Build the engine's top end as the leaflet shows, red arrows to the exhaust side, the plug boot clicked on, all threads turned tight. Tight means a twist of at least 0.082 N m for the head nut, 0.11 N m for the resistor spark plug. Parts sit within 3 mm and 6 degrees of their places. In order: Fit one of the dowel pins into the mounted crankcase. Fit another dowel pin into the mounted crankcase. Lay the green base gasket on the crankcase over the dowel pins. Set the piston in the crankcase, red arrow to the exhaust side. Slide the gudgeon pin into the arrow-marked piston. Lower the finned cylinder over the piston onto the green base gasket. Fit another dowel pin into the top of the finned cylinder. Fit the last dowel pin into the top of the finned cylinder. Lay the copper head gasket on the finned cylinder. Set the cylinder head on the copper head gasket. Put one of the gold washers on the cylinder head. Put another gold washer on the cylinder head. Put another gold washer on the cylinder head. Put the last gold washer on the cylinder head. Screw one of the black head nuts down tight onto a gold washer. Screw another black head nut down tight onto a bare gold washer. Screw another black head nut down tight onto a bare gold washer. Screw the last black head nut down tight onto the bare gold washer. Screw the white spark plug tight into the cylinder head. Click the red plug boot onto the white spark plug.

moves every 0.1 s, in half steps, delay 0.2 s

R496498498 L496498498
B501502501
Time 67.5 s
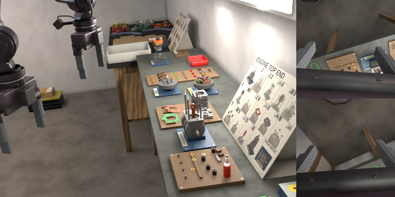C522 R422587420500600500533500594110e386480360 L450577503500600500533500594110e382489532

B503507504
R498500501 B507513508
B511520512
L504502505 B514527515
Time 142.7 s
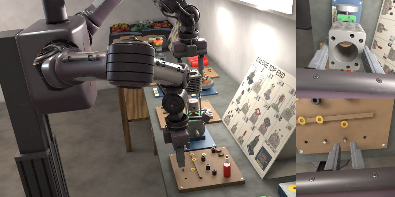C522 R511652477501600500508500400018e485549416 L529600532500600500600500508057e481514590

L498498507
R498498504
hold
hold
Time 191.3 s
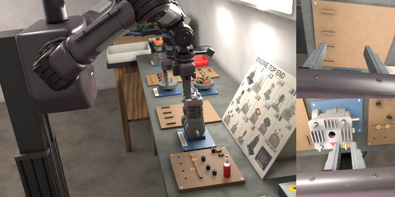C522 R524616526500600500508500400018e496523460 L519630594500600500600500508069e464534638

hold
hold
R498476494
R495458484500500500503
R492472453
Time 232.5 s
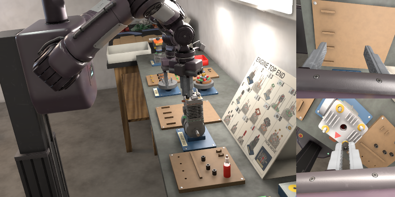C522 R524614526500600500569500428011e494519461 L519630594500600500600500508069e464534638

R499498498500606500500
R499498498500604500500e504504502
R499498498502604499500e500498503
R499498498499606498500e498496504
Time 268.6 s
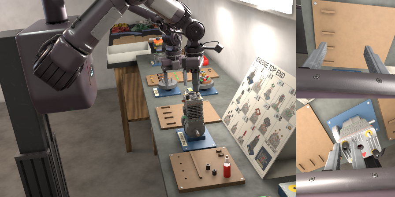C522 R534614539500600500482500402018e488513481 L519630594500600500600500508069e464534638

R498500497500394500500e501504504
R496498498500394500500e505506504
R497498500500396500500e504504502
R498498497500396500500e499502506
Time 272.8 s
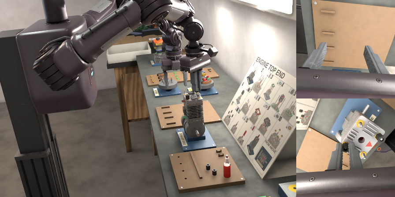C522 R534615538500600500419500442011e498526474 L519630594500600500600500508069e464534638

R496498498500606500500e502504506
R496498498500604500500e500502507
R496496498500604500500e498498507
R497496500500606500500e501504504
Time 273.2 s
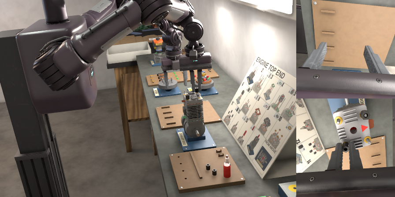C522 R534615538500600500402500519011e498526474 L519630594500600500600500508069e464534638

R497496500500598500510
R499496498500560500507
R498496497500520500500
hold
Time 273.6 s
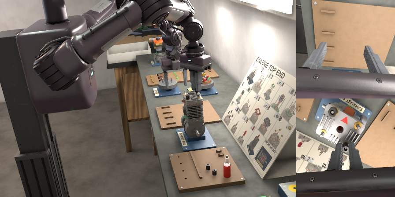C522 R534615539500600500443500582011e499527474 L519630594500600500600500508069e464534638

hold
R498500497
hold
hold
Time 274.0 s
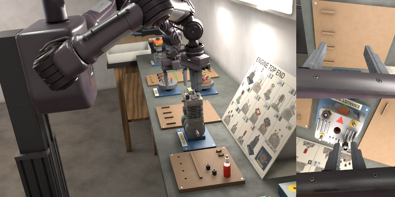C522 R534614539500600499451500587018e499528474 L519630594500600500600500508069e464534638

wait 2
R499498498502456499500e493488508
R499498498502412499500
R498498497500396500500
R496500498500396500500e485476517
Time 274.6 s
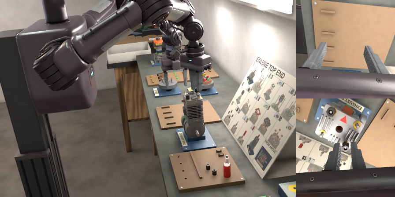C522 R534614539500600500432500573018e498527474 L519630594500600500600500508069e464534638

R496500498500394500500
R498498497500394500500
R499498498500396500500e481478517
R498498497500396500500
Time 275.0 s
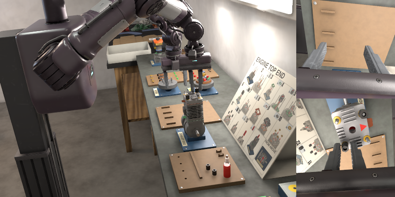C522 R534615539500600500400500501018e495521477 L519630594500600500600500508069e464534638

R498498497500396500500
R498498497500396500500
R498498497502394499500
R498498497500394500500e494494509
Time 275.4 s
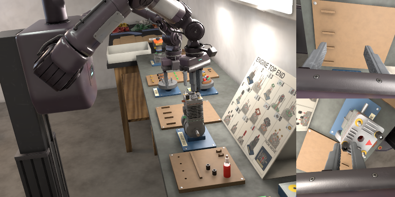C522 R534615539500600499429500429018e491516480 L519630594500600500600500508069e464534638

R498498497500396500500e500502507
R499500498500396500500e502504503
R499500498500396500500e502504503
R499498498500396500500e502504503
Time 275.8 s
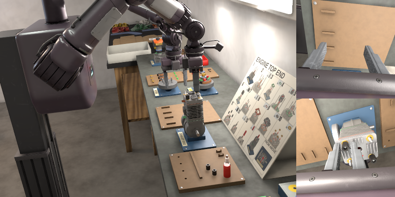C522 R534614538500600500502500400018e488513481 L519630594500600500600500508069e464534638

R498498497500394500500e502504503
R498498497500394500500e499502506
R498498497500396500500e501502504
R496498498501396502500e502504503
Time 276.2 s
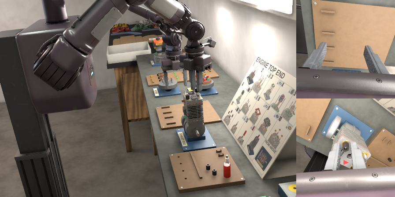C522 R534615539500600500574500433018e488513481 L519630594500600500600500508069e464534638

R497498500501394502500e502504503
R499498498500394500500e502504506
R499498498500394500500e504504505
R498498497500394500500e501504504
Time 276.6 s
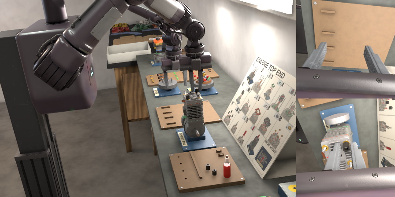C522 R534614539500600500600500506018e488513481 L519630594500600500600500508069e464534638

R498500497500396500500e499502506
R498500497500402500500
R498498497500440500500
R496498498500480500500
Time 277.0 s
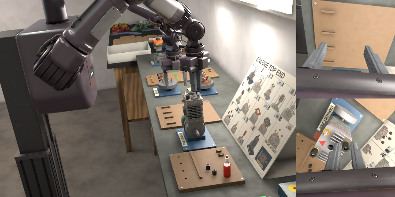C522 R534615539500600500565500576018e488513482 L519630594500600500600500508069e464534638

hold
R498500497500500500482
hold
hold
hold
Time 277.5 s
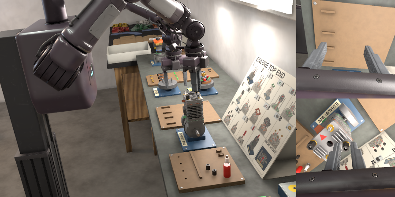C522 R534614539500600500551500586018e486511483 L519630594500600500600500508069e464534638

R498498497
hold
R498498497500508500500
R498498497500546500500
R498498497500584500500
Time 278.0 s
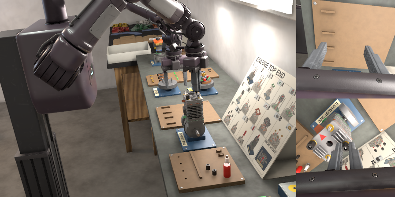C522 R534615539500600500551500586011e486511483 L519630594500600500600500508069e464534638

R498498497502602499500
R498498497502604499500
R498498497500604500500
R498498497500606500500
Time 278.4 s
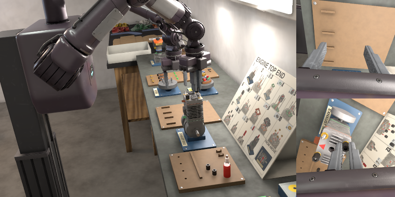C522 R534615539500600500588500548011e490515480 L519630594500600500600500508069e464534638

R498498497502606499500
R498498497502604499500
R498498497500604500500
R496498498500604500500
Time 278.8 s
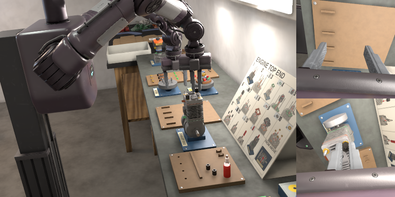C522 R534615539500600500595500470011e495521477 L519630594500600500600500508069e464534638

R496498498500604500500e512522499
R496498498500606500500e504508502
R496498498500606500500e501502504
R496498498500604500500e501504504
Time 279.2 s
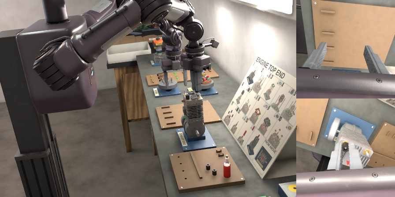C522 R534615539500600500545500411011e498526475 L519630594500600500600500508069e464534638

R496498498500604500500e499502506
R496498498500606500500e498498507
R496498498500606500500e501502504
R496498498500604500500e501502504
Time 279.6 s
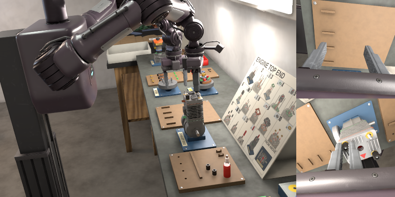C522 R534615539500600500467500406011e498526475 L519630594500600500600500508069e464534638

R496496498500606500500e501504504
R496496498500606500500e501504504
R496496498500604500500e501502504
R496496498500604500500e501502504
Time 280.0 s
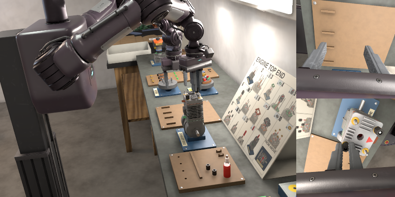C522 R534615539500600500409500459011e498526475 L519630594500600500600500508069e464534638

R496496498500606500500e500502507
R496496498500606500500e499500508
R496496498500606500500e502504506
R498496497500598500510e504508505
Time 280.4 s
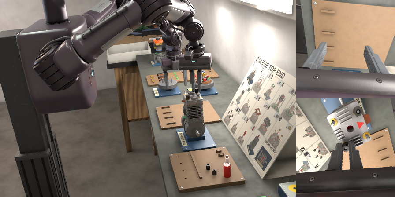C522 R534615539500600500407500537011e498526474 L519630594500600500600500508069e464534638

R498496497500560500507
R498496497500520500500
hold
hold
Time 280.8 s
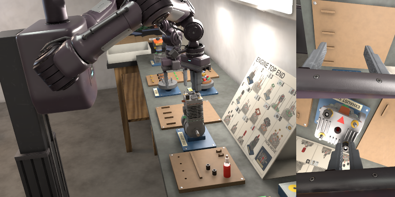C522 R534615539500600500450500586012e498527474 L519630594500600500600500508069e464534638

hold
hold
hold
hold
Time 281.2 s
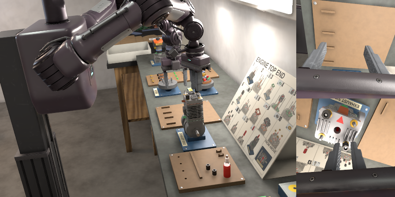C522 R534614539500600500451500587018e498527474 L519630594500600500600500508069e464534638

R496500498500456500500
R496500498500412500500e487478515
R498498497500396500500
R498496497500394500500
R496498498502396499500e482476516
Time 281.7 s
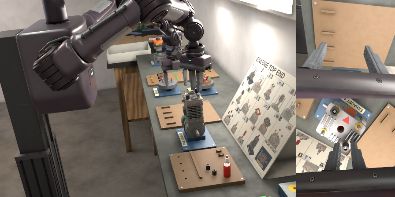C522 R534615539499600500425500566018e497524475 L519630594500600500600500508069e464534638

R499500498502396499500
R498498497500394500500
R498498497500394500500
R499498498502396499500e480478520
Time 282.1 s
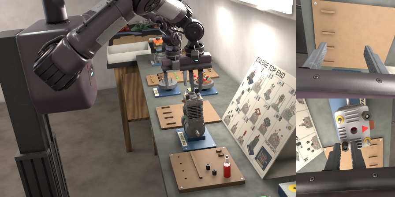C522 R534615539500600500400500492018e493519478 L519630594500600500600500508069e464534638

R499498498502396499500e483482518
R498498497500394500500e494494512
R498500497500396500500e502504506
R498500497500396500500e502506503
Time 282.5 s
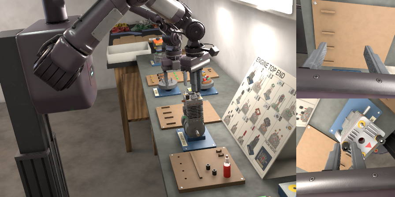C522 R534614539500600500437500422018e489513481 L519630594500600500600500508069e464534638

R498500497500396500500e502506503
R499498498502394499500e501502504
R497498500502394499500e499500506
R496498498500396500500e502504506
